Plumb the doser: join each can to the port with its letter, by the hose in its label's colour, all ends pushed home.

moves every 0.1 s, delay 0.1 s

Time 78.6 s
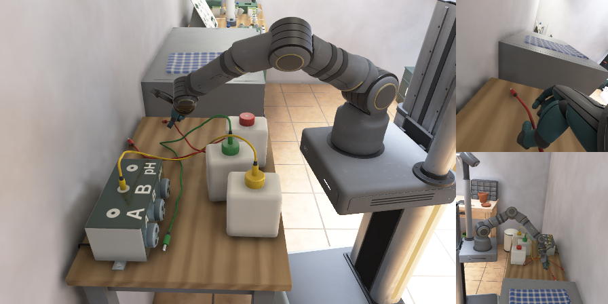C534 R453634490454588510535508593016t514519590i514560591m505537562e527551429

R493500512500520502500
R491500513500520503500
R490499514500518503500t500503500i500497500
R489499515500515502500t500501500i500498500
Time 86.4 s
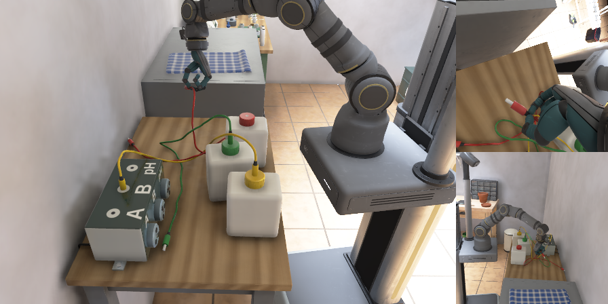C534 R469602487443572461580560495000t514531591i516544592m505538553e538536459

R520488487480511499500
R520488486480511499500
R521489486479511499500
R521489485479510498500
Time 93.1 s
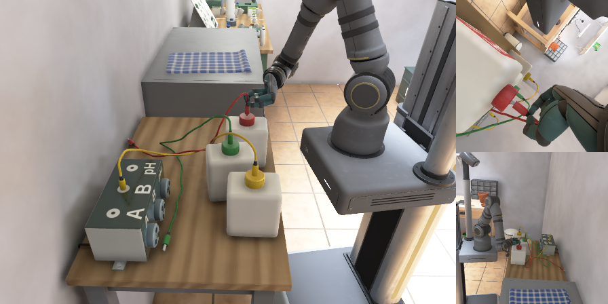C534 R508598457410518460540497409000t512531591i516544592m505538553e561523462

hold
hold
hold
hold
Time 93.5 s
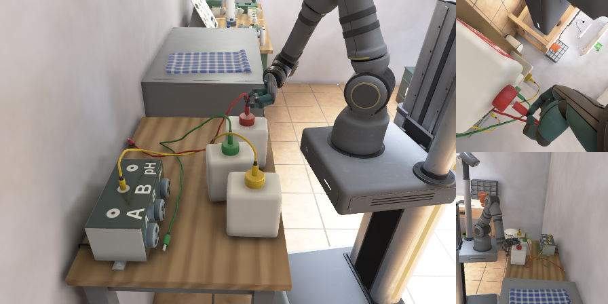C534 R508599457410518460540497409000t512531591i516544592m505538553e561523462

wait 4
R499505501
R499508501
R498511501
R498513500
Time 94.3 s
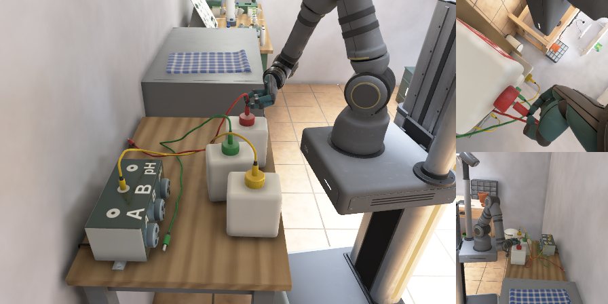C534 R508600457410518460540497409000t511531591i516545593m505538553e560523463

R498514501
R498513501
R497513500
R497513500
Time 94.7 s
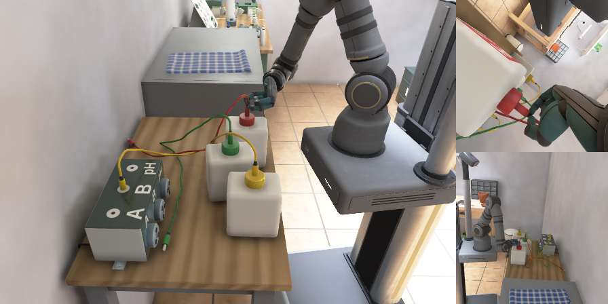C534 R508601457410517460540497409000t510532591i515545593m505538553e558524464

R497501500500500500500
hold
hold
hold
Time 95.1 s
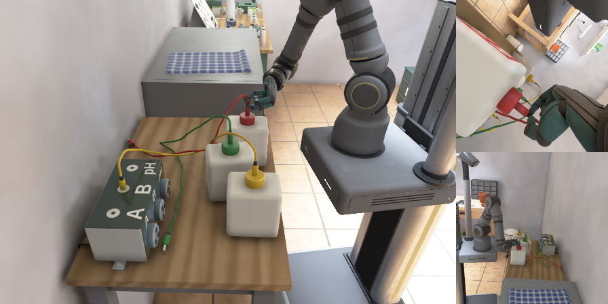C534 R508601457410517460540497409000t510532590i516545592m505538553e559524464

hold
R498501498
R498500499
R499499499
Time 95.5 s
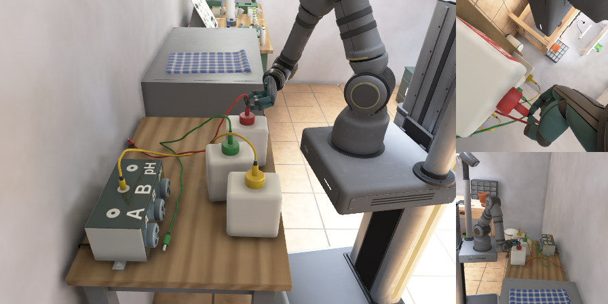C534 R508601458410517460540497409000t511531590i516544592m505538553e559524464

hold
hold
hold
R498499499500500499500
R498497498501500498500
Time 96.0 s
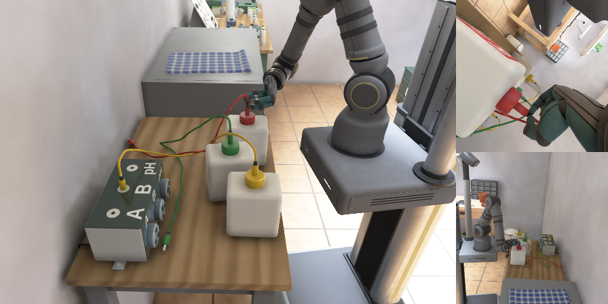C534 R508600458410517460540497409000t511531590i516544592m505538553e559524464

R498496498t504508496i502493495m500500502
R498496498t503499499i500503498m500500504
Rt502493500i498510499m500499508
Rt500492500i496511499m500499507
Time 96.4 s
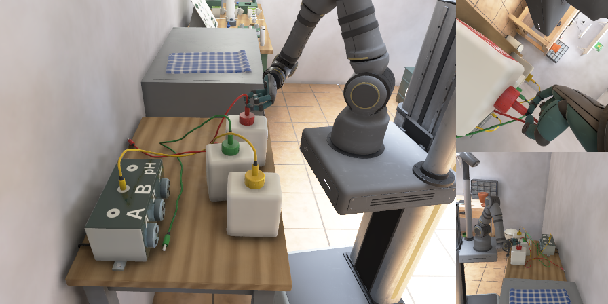C534 R508599457410519460540497408000t514531591i519545592m505537554e560523463

Rt499492501m500499506
R499500500m500500503
Rt500499500
R500499502t500498499i499503500
